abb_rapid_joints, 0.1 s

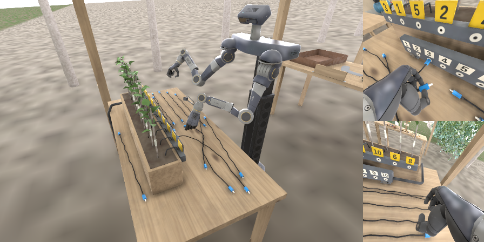R joints 32 51 42 86 7 -110 -38, 427 -534 222, 11 28 -95, 94 -34 1, 16, tips 17 25 107, 17 69 108, 6 43 74, -10 40 66, -21 39 60. L joints 8 34 -51 81 -4 -85 108, 561 38 72, 24 -39 -89, -57 -80 20, 4, tips 18 -33 106, 18 -58 108, 6 -45 63, -10 -43 56, -22 -42 51. Torso joints 686. Base. Camera 990 1062 854, -30 -78 -55, -92 39 -5
T_ROB_R: MoveAbsJ [32.3,50.6,42.0,85.6,6.6,-110.4,-37.8], vmax, fine, tool0;
T_ROB_R: g_MoveTo 15.6;
T_ROB_R: Set_thumb [16.7,25.3,106.7];
T_ROB_R: Set_index [17.2,68.6,108.1];
T_ROB_R: Set_middle [6.2,43.2,74.1];
T_ROB_R: Set_ring [-9.6,40.1,65.7];
T_ROB_R: Set_little [-21.0,38.9,59.7];
T_ROB_L: MoveAbsJ [7.5,33.6,-51.3,81.3,-3.7,-85.2,107.7], vmax, fine, tool0;
T_ROB_L: g_MoveTo 3.6;
T_ROB_L: Set_thumb [18.2,-33.0,106.3];
T_ROB_L: Set_index [18.3,-58.4,107.8];
T_ROB_L: Set_middle [6.1,-45.0,62.8];
T_ROB_L: Set_ring [-10.1,-42.9,55.8];
T_ROB_L: Set_little [-21.9,-41.7,51.3];
Set_torso [686.4];
Set_base [0.0,0.0,0.0];

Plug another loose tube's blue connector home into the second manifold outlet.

T_ROB_R: g_MoveTo 15.9;
T_ROB_R: Set_thumb [16.8,24.8,107.3];
T_ROB_R: Set_middle [6.2,43.4,73.7];
T_ROB_R: Set_ring [-9.6,40.2,65.8];
T_ROB_R: Set_little [-20.8,38.8,59.7];
T_ROB_L: MoveAbsJ [7.4,34.0,-48.2,79.7,-4.0,-88.5,112.1], vmax, fine, tool0;
T_ROB_L: g_MoveTo 0.0;
T_ROB_L: Set_thumb [17.7,-37.3,103.5];
T_ROB_L: Set_index [19.3,-53.0,105.0];
T_ROB_L: Set_middle [6.2,-45.2,62.6];
T_ROB_L: Set_ring [-10.1,-43.5,55.5];
T_ROB_L: Set_little [-21.3,-41.1,52.0];
